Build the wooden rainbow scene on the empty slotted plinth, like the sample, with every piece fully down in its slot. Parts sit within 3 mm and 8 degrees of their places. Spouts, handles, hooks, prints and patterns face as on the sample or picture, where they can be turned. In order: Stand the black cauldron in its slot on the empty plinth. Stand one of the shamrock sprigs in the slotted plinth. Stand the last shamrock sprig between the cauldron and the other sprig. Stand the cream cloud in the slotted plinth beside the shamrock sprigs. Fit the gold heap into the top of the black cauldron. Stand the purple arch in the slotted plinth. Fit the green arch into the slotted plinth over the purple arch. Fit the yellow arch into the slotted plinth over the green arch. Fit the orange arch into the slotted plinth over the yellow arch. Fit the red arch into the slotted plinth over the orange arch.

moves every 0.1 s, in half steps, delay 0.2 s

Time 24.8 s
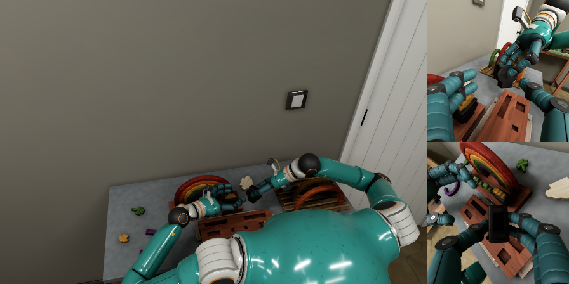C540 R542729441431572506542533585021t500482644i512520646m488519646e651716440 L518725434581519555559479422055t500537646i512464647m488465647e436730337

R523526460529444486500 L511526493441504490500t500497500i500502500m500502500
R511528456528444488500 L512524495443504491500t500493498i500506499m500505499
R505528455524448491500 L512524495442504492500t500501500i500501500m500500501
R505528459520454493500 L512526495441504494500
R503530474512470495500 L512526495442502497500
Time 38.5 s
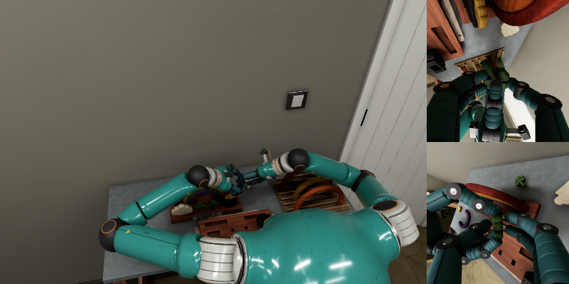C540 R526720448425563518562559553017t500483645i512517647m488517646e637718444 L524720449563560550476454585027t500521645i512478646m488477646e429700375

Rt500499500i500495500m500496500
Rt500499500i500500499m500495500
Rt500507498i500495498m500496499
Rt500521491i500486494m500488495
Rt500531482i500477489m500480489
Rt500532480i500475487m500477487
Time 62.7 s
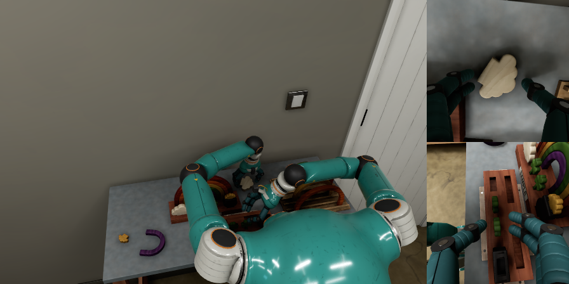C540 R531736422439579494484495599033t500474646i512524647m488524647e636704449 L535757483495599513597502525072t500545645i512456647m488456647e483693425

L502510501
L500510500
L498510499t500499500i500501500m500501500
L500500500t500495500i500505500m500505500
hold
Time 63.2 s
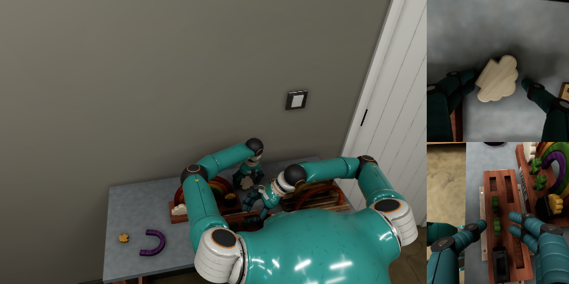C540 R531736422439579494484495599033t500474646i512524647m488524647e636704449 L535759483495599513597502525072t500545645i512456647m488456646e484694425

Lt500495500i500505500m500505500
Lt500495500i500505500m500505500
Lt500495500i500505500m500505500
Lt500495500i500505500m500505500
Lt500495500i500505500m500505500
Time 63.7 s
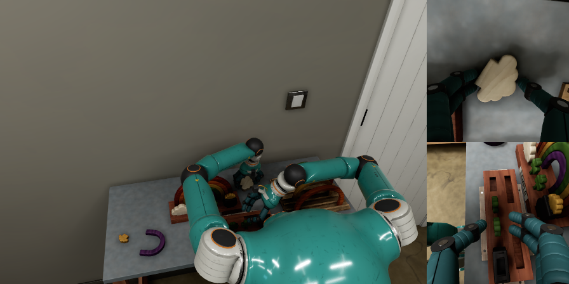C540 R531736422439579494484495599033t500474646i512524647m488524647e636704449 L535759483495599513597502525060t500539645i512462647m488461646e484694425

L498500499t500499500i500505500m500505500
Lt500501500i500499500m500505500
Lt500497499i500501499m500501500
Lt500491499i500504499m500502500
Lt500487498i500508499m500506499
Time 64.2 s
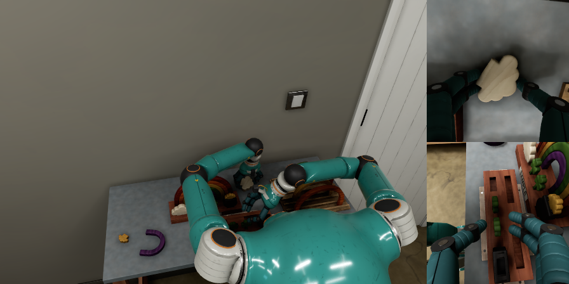C540 R531736422439579494484495599033t500474646i512524647m488524647e636704449 L535759483495599513597502525054t500537646i512465647m488466646e483694425

Lt500488498i500509499m500507499
Lt500488498i500510499m500509499
hold
R501496505497506501500 L500492500501500498500
R503486515492516502500 L500472500501498498500
R503476527484528504500 L496452495504492493500
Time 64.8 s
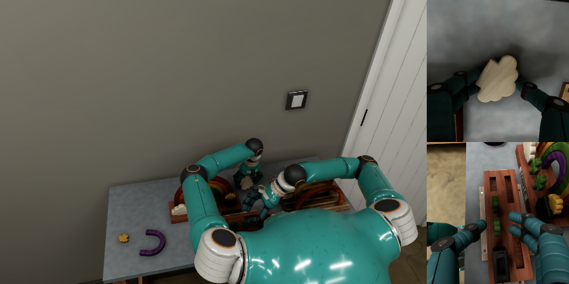C540 R531736422439579494485496599033t500474646i512524647m488524647e636704449 L535759483495599513597502525051t500534645i512466647m488466646e483693425

R506466538475542507500 L490442485512480484500
R508460543470552508500 L480438475515468474500
R508458546466558511500 L474434465516462468500
R507458548465558512500 L473436459516458463500
R507458548463558516500 L473438459516458461500
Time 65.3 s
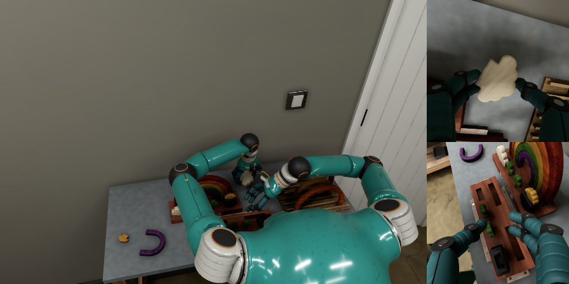C540 R533727432434575501520517597033t500474646i512525647m488524647e642704448 L532745479506597522590484542051t500534645i512466647m488466647e466689419

R507460545463554516500 L474440457512460459500
R507460545463550516500 L476444454511462456500
R505464540469542514500 L477450448508464454500
R506472531478530510500 L479458440504464452500
R504482518487518506500 L483470433503466454500
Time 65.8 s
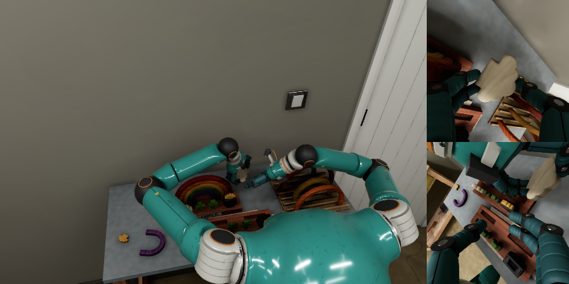C540 R534715445427567511557551564033t500474646i512525647m488524647e645706446 L526728468530585542555448566051t500534645i512466647m488466647e444691401

R501494507 L490486428502470455500
R499500502500502500500 L495496433499476461500
R500500500 L496502447499484469500
R500500500500500500500 L498502467499492481500
L501502487
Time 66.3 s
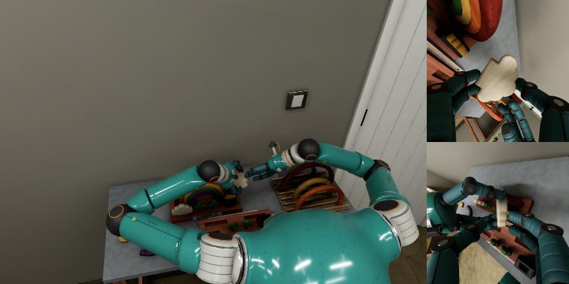C540 R535712448426566514562558552033t500474646i512525647m488524647e646706446 L523722450548568555510433574051t500534645i512466647m488466647e430697379

L501500498499500497500
hold
L500500500
R495502497
R484510491
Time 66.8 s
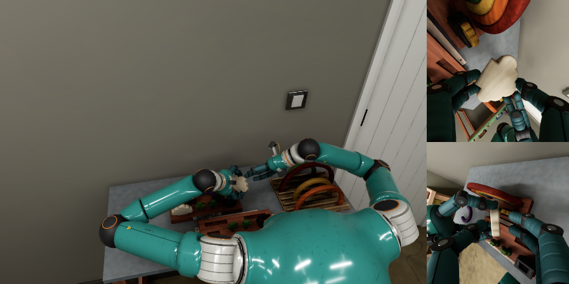C540 R535712448426566514562559552033t500474646i512525647m488524647e646706446 L523722447551565556504433574051t500534645i512466647m488466647e430698377

R475520491499500497500
R467528497
R467528502t500505500i500494500m500494500
R473524503
R482516504t500505500i500494500m500494500
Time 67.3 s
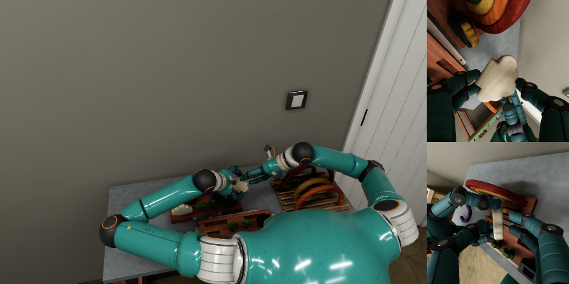C540 R529717447427567514563558552033t500475646i512524647m488524647e639709447 L523722447551565556504433574051t500534645i512466647m488466647e430698377

Rt500505500i500494500m500494500
R499502502t500505500i500494500m500494500
Rt500505500i500494500m500494500
Rt500505500i500499499m500500499
Rt500504498i500495498m500495498
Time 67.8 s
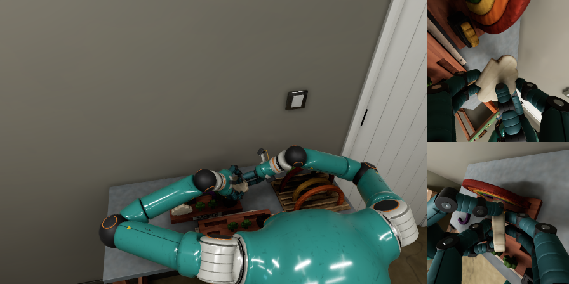C540 R526720448427567514563558552016t500483646i512516647m488516647e637711447 L523722447551565556504433574051t500534645i512466647m488466647e429698377

Rt500516492i500485494m500485494
Rt500527485i500475489m500476489
Rt500530482i500473487m500473487
hold
hold
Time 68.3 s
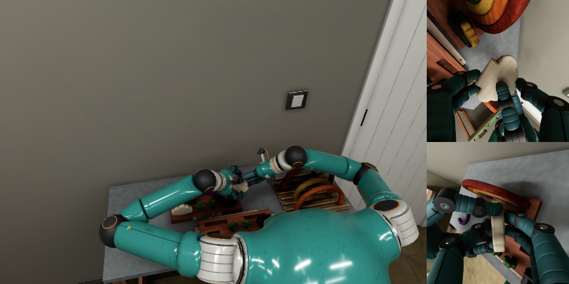C540 R526720448427567514563558552011t500486645i512514647m488514646e637711447 L523722447551565556504433574051t500534645i512466647m488466647e430698377

Lt500494499i500505499m500505499
Lt500499500i500501500m500501500
Lt500501500i500499500m500499500
Lt500502500i500497500m500497500
Lt500503500i500496500m500496500
Lt500507500i500493500m500492500
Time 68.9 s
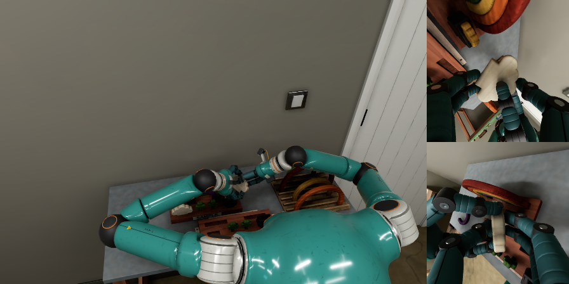C540 R526720448427567514563558552011t500486644i512514647m488514646e637711447 L523722447551565556504433574054t500536646i512465647m488465647e430698377

Lt500510500i500491500m500489500
Lm500493500
hold
hold
hold
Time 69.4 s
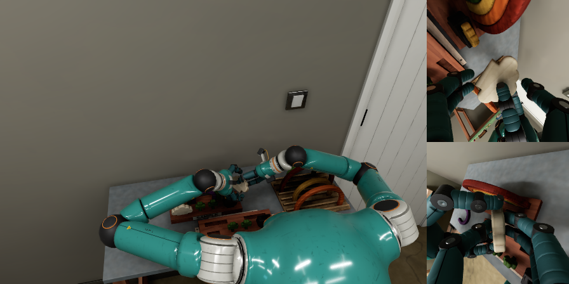C540 R526720448427567514562558552011t500486644i512514647m488514646e637711447 L523722447551565556504433574075t500547646i512455647m488455647e430698377

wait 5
L495496497497502501500
L484488488493506501500
L474478481489506499500t500493500i500508500m500508500
L465472476487500495500t500488500i500512500m500512500
R495504493504496498500 L453474478483490490500t500488500i500512500m500512500
R484512479510486494500 L432482486478472485500t500498500i500502500m500502500e480446431
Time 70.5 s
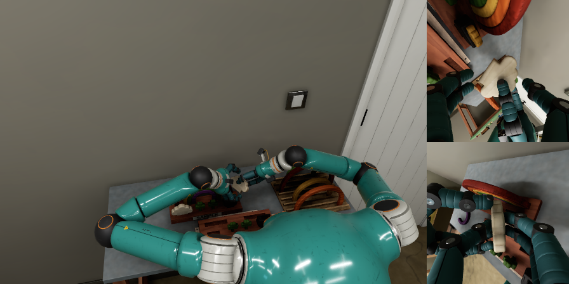C540 R526720448427567514562558552011t500486644i512514647m488514646e637711447 L520720445553568552506436577072t500546646i512456647m488456647e427693373

R470520464519472490500 L414494493470460480500t500494499i500505499m500505499e483442424
R457528450529458486500 L406508491457460478500t500499500i500501500m500501500
R452534443535448483500 L410524481451460477500t500494499i500505499m500505499
R450536439537442484500 L421536464448458478500t500499500i500501500m500501500
R450536439536438486500 L434544451450458479500t500494499i500504500m500504500
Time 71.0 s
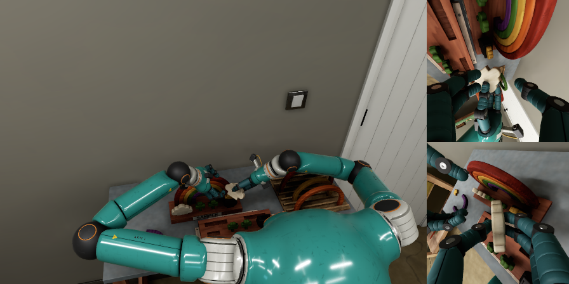C540 R518725439430571508551542575011t500486644i512514647m488514646e627708449 L497717440550573545472464589050t500534645i512467646m488467646e423677352

R450536439535436488500 L442550444453460482500t500501501i500499501m500500501
R450536439532438488500 L451546449461466487500
R451534440529442489500 L464534461472476493500
R460536449525452493500 L480522475481486496500t500501500
R476538470515468497500 L491510488
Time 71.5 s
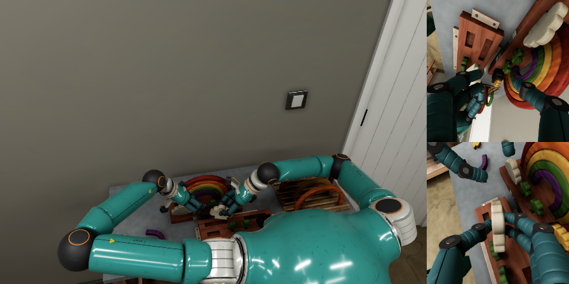C540 R506735423438578496507511599011t500486644i512514647m488514646e611703451 L482728428550580532440505580046t500532646i512469647m488469647e424666341

R491530488505484499500
R499514497
hold
hold
hold
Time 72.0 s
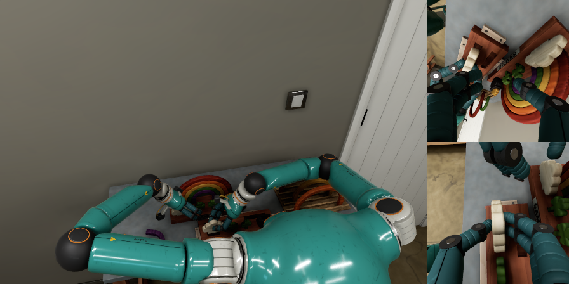C540 R500743416442581490481499598011t500486644i512514647m488514646e603703449 L479731424549582529435513575047t500533646i512468647m488468647e425663340

R499504502500502500500
R499508502500504500500
R500512500500504500500
R501512498
R500512500t500529484i500473487
R500510500
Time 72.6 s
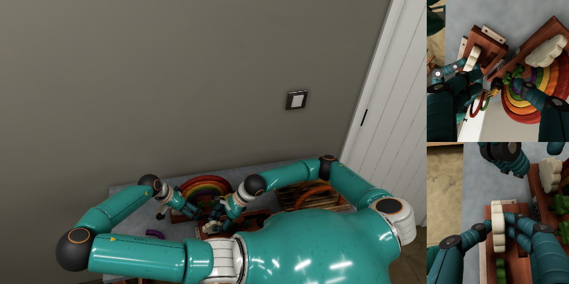C540 R500745416442581491483499599011t500486644i512514647m488514646e603705449 L479731424549582529435513575047t500533646i512468647m488468647e425663340

R500510500
R500510500
R500510500
R500510500
R500510500
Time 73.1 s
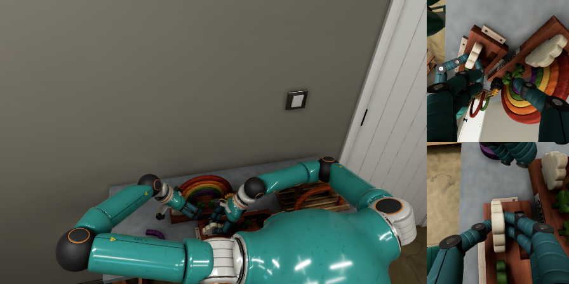C540 R500748416442581491483499599011t500486644i512514647m488514646e603706448 L479731424549582529435513575047t500533646i512468647m488468647e425663340

R500510500
R500510500
R500510500
R500500500
hold
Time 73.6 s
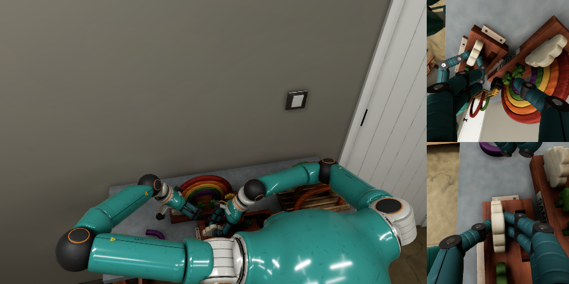C540 R500750416442581491483499599011t500486644i512514647m488514646e603707448 L479731424549582529435512575047t500533646i512468647m488468647e425663340

hold
hold
hold
hold
Rt500525487i500477489m500477490 L481506496498500503500
Rt500511495i500490496m500490496 L460512493495500509500
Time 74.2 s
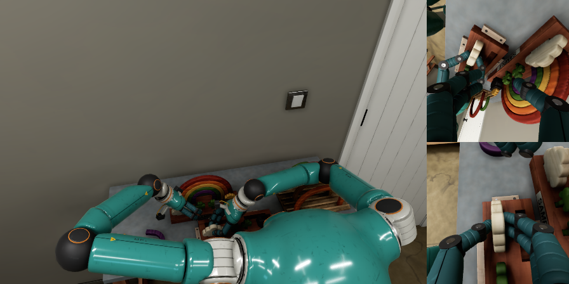C540 R500750416442581491483499599011t500486644i512514647m488514646e603707448 L479731424549582529435513575047t500533646i512468647m488468647e425663340

Rt500499500i500501500m500501500 L434520490492500514500
Rt500498500i500502500m500502500 L417526488487500518500
Rt500498500i500503500m500503500 L405530485485502522500
R500498500t500497500i500504500m500503500 L399534484483502525500
R500484500t500491500i500509500m500509500 L396534485484500528500
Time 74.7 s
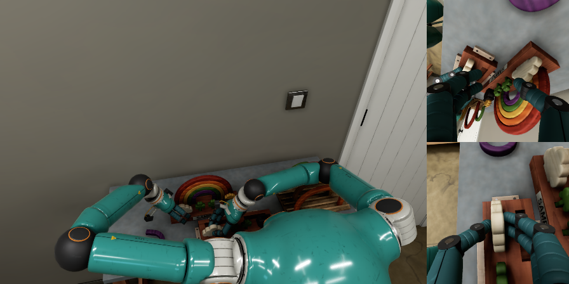C540 R500749416442581491483499599015t500484645i512516647m488516647e603707448 L466735422541588523434511575047t500533646i512468647m488468647e426661339

R500468500t500495501i500504500m500504500 L398532486484500528500
R500456500t500497501i500503500m500504500 L399532484482502527500
R500452500m500501500 L399534484482502527500
R500456500t500499500 L404532487486500524500
R500466500 L415528488488500521500
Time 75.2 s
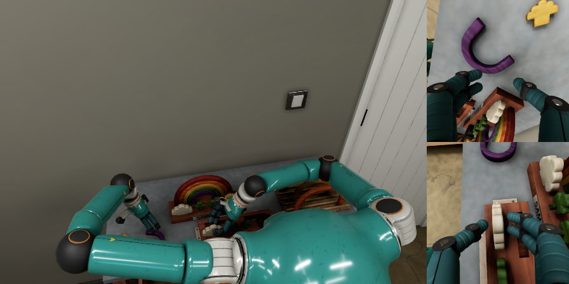C540 R500744416442581491483499599028t500477646i512522647m488522647e603704449 L437745417519598508433507574047t500533646i512468647m488468647e424666340

R500482500 L437520489491500516500
R499494502 L460514493494500510500
L480506498
hold
L500500500
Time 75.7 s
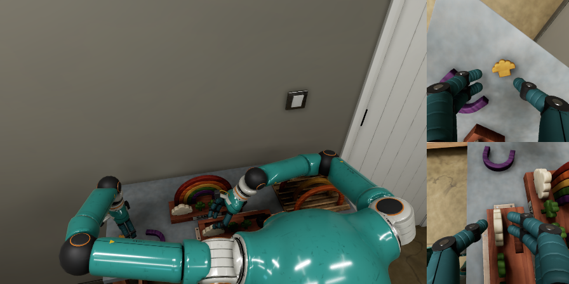C540 R500736416442581491483499599030t500476646i512522647m488523647e602699450 L416751413503600498433504574047t500533646i512468647m488468647e423673343

hold
L500502500
L498516503502506501500
L497532505501510503500t500495500i500505500m500505500
L498536503m500506500
L499530502500502500500t500495500i500506500
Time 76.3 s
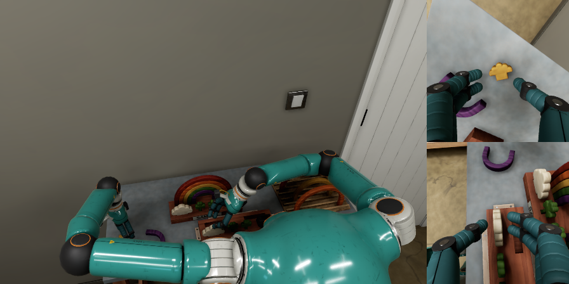C540 R500736416442581491483499599030t500476646i512522647m488523647e602699450 L415753414502600498434503575047t500533646i512468647m488468647e423674343

L498516499t500494500i500506500m500506500
Lt500494500i500506500m500506500
L500500500t500494500i500506500m500506500
Lt500494500i500506500m500506500
Lt500499500i500501500m500506500
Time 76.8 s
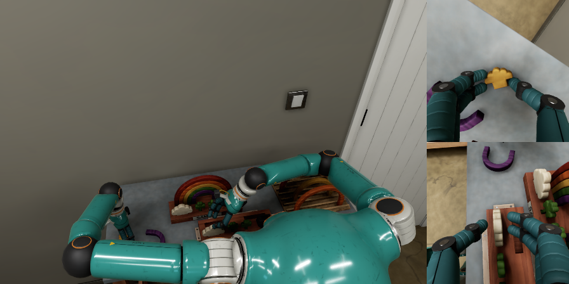C540 R500736416442581491483499599030t500476646i512522647m488523647e602699450 L415759414501600498436502577030t500524646i512477647m488478647e422678344

Lm500506499
Lt500500499m500507499
Li500501499m500506499
Lm500505500
Lm500505500
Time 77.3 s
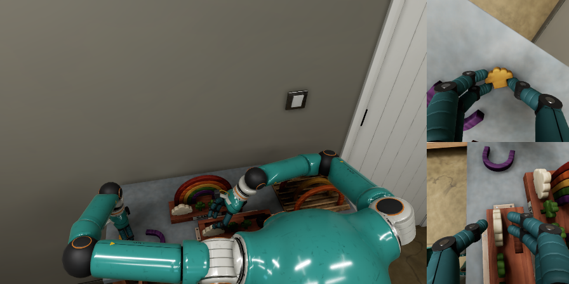C540 R500736416442581491483499599030t500476646i512522647m488523647e602699450 L415759414501600498436502577026t500524646i512477647m488485647e422678344

Lm500505500
Lt500497499i500502499m500501499
Lt500492498i500505499m500503498
Lt500488497i500508498m500506497
Lt500488496i500509498m500508497
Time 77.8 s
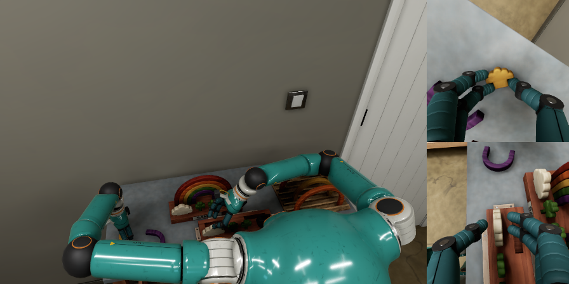C540 R500736416442581491483499599030t500476646i512522647m488523647e602699450 L415759414501600498436502577024t500524646i512478646m488488647e422678344

Lt500493498i500506499m500506498
Li500506498
R502498501 L500498500
R513490514492508498500 L500482500500502500500
R525480533481516496500 L504462500503506499500
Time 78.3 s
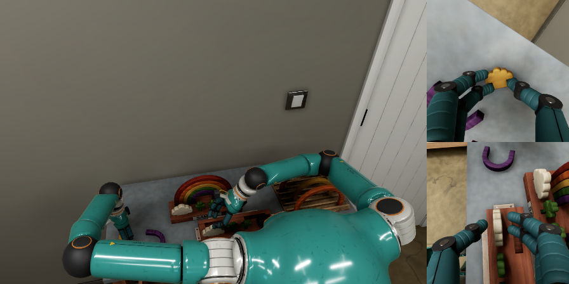C540 R500736416442581491483499599030t500476646i512522647m488523647e602699450 L415759414501600498436502577022t500522645i512478647m488488647e422678344

R539472550468526491500 L526456508507524495500
R549464563459536488500 L548462513509544492500
R554458570453542482500 L565470519513560489500
R555458573452544480500 L575476522518566489500
R553458572452544480500 L577478523519568490500
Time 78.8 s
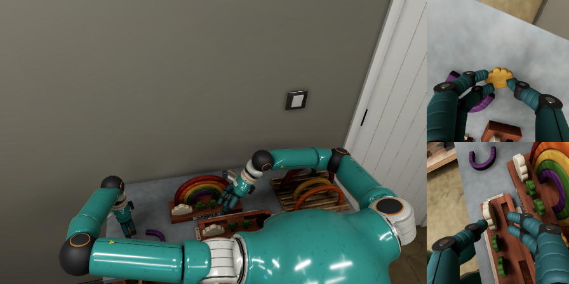C540 R511728430446582481512530595030t500476646i512522647m488523647e614697452 L424749417507600504463499593022t500522645i512478646m488488647e423671342

R554458570451544477500 L577480523521568491500t500491497i500507498m500507497
R553458569457540475500 L574480524525568493500t500490497i500508498m500508497
R548460564463536477500 L572480523526568494500i500509498
R539470550471528481500 L571480520527566497500
R527480534482518487500 L570482519529566498500
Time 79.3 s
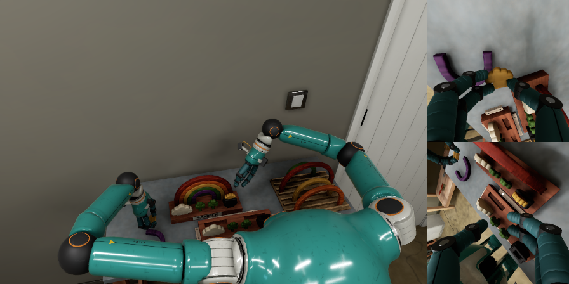C540 R526716449453581466554557562030t500476646i512522647m488523647e623690454 L445743424520597516525479594022t500522645i512478646m488488646e423670342

R514490520492508493500 L569482521532566500500
L566482521534564501500
L567482520535562504500
L569482521536562505500
L567482520537560507500
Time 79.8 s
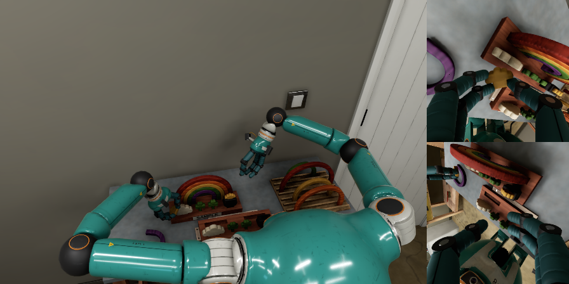C540 R530713454455581462562559553030t500476646i512522647m488523647e624688454 L465738430533590528573457553022t500522645i512478647m488488646e423674343

L566482521539560508500
L566482521541558509500t500491497i500507498m500506498
L569482521542556510500t500490496m500507497
L570482522546556512500t500491497
L569482521547554515500t500493498i500506498m500506498
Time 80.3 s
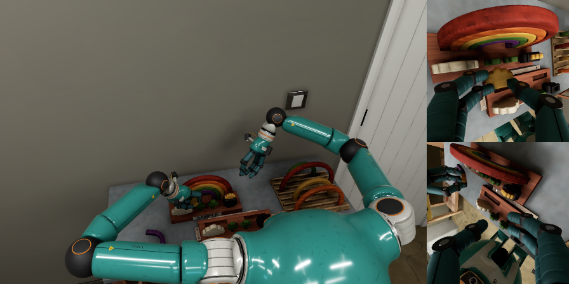C540 R529713453455581462562558553030t500476646i512522647m488523647e624688454 L484733436544581539589457488022t500522645i512478647m488488646e422683347

L570480522547552515500t500491497i500507498
L572480523548550516500t500490497i500508498m500507497e508540539
R500500500 L576482525550548517500t500491497i500507498e511538545
L577480523549546519500t500492498i500506498m500506498e513542549
L575480522549542519500t500493498m500505498
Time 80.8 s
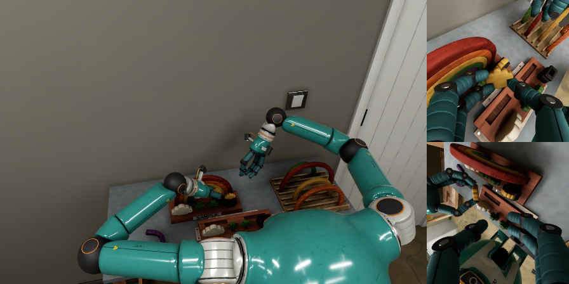C540 R529713453455581462562558553030t500476646i512522647m488523647e624688454 L502728442553570548576485437022t500522645i512478647m488488646e423693355

L570482522546536517500
L556484518536528514500
L537490512524518511500
L518496505511508504500
L506498501
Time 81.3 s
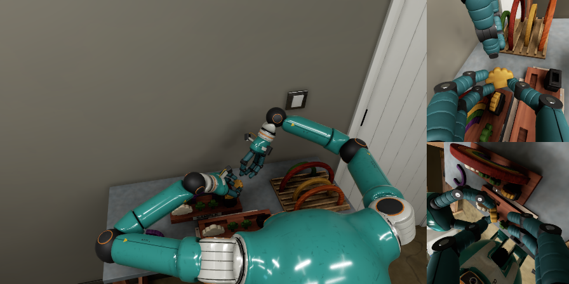C540 R529713453455581462562558553030t500476646i512522647m488523647e624688454 L520723447560559554550525417022t500523645i512478646m488488646e428704368

hold
L498500499500500500500
hold
R499502497
R495510488503504502500
R491522479505508503500t500504500i500495500m500495500
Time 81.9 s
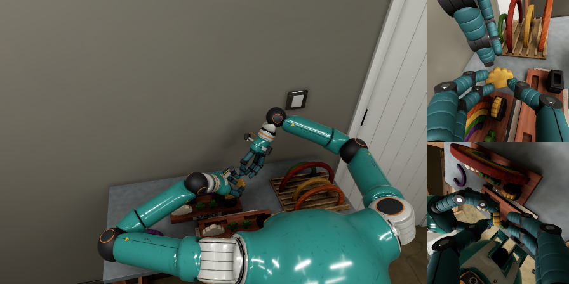C540 R529713453455581462562558553030t500476646i512522647m488523647e624688454 L522723448561558555548528417022t500523645i512478646m488488646e429705370

R489528480503506502500t500505500i500494500m500494500
R486528485t500505500i500494500
R489518491t500505500i500494500m500494500
R495506497t500505500i500494500m500494500
Rt500505500i500494500m500494500
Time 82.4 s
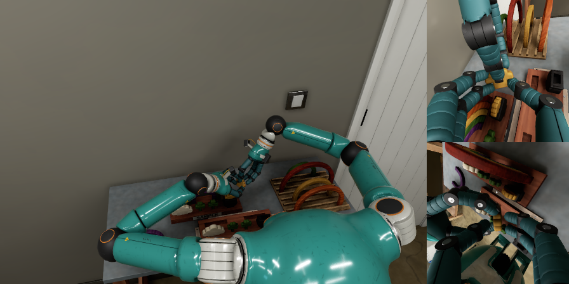C540 R527719449453581466563558552019t500481646i512517647m488518647e624692453 L522723448561558555548528417022t500523645i512478646m488488646e429705370

Rt500505500i500494500m500494500
Rt500501500i500498499m500498499
Rt500512494i500489495m500490495
Rt500524487i500480490m500481491
Rt500532480i500474486m500475487
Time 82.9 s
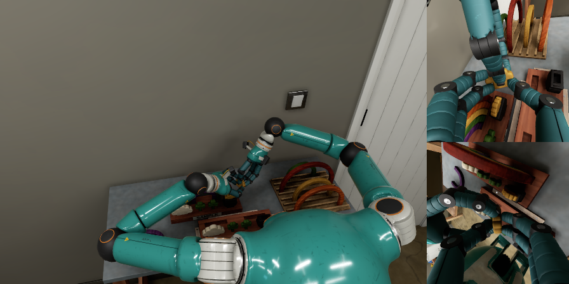C540 R526720449453581466563558552010t500485646i512512647m488512647e624692453 L521723448561558555548528417022t500523645i512478646m488488646e429705370

Rt500530481
Rt500530482i500474486m500475487
Lt500494498i500504499m500504499
Lt500498500i500501500m500501500
Lt500501500i500499500m500499500
Lt500502500i500498500m500498500
Lt500504500i500497500m500497500
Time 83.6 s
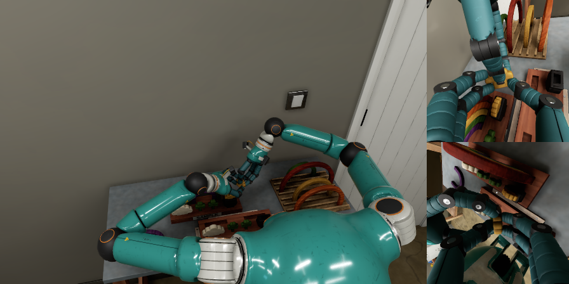C540 R526720449453581466563558552007t500488644i512512647m488512646e624692453 L521723448561558555548528417023t500523646i512478647m488488647e429705370

Lt500504500i500496500m500496500
Lt500509500i500489500m500483500
Lt500506500i500491500
Li500496500m500487500
hold
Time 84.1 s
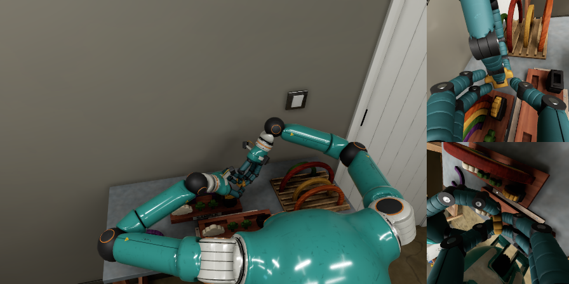C540 R526720449453581466563558552007t500488644i512512647m488512646e624692453 L521723448561558555548528417040t500531646i512470647m488478647e429705370

Li500502500
hold
Li500501500
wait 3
R502502501503498499500 L498498499
R509506496510492499500 L489490491
R519512488515484497500 L480480482t500495500i500505500m500504500
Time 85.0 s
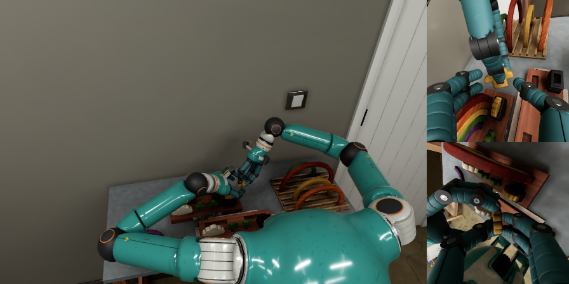C540 R526720449453581466563558552007t500488644i512512647m488512646e624692453 L521723448561558555548528417047t500532646i512468647m488469647e429704370

R530518480524472495500 L474476474499506502500m500505500
R536522477532462493500 L475478467498514503500t500495500i500505500m500505500
R539524476535456490500 L486494460497526505500t500497499i500502499m500502499
R537524471535452488500 L501514454497536505500t500493498i500505499m500505499
R533520466533450487500 L510526455495544504500t500499500i500501500m500501500
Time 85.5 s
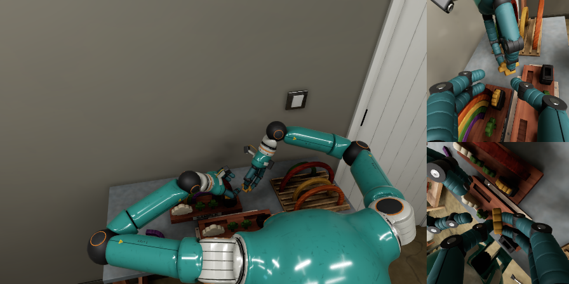C540 R533724445462588473552544573007t500488644i512512647m488512646e627690453 L516718442563559551544528415038t500528646i512473647m488473647e425696363

R532516460532448484500 L516532456495546504500
R527512456529448482500 L519534458497544501500
R523510451524448482500t500528483 L519532463500540500500
R521510450521452480500 L515526469500530500500
R520512454518458480500 L510518478500520500500
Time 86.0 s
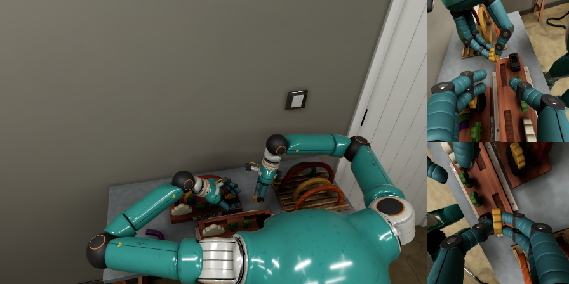C540 R543730434486599492508510599007t500488644i512512647m488512646e622684454 L520725428576562520503526404034t500526645i512475647m488475646e426702362

R511520469511470488500 L505510487500510500500
R504526484504484493500
R503518495
hold
R500500500500500500500
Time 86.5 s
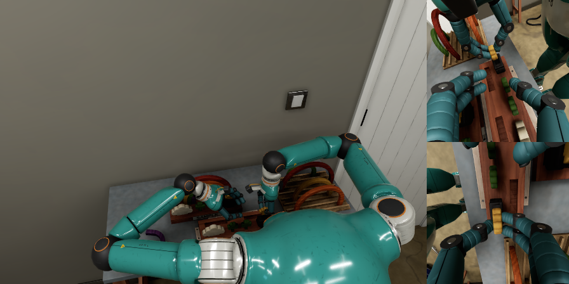C540 R547734426499600501481499598007t500488644i512511647m488512646e616683454 L522729424578562510491527404034t500526646i512475647m488475646e427704363

R500500500
hold
R500506500502500501500
R502510501504502505500
R503510499
R503510499
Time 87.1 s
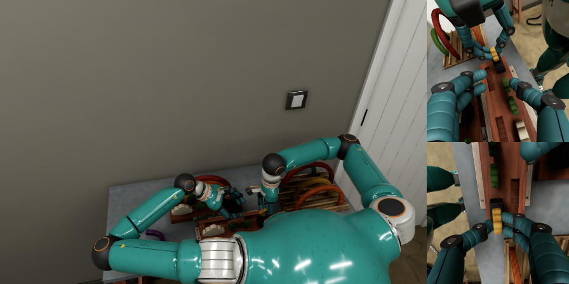C540 R547736426498600502480498598007t500488644i512511647m488512646e616684454 L522729424578562510491527404034t500526646i512475647m488475646e427704363

R500512500
R498512499
R500512500
R500510500
R500510500
